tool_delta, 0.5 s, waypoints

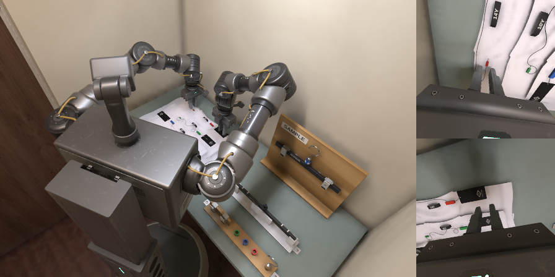R 98 939 837, 0 100 0, 65 0 -76, 18. L -52 970 1036, 0 100 0, -78 0 -63, 16. Base. Camera 1005, 2 77 64, 100 -3 0

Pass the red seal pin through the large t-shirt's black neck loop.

R500500500 L498501514500500500496 B500500500
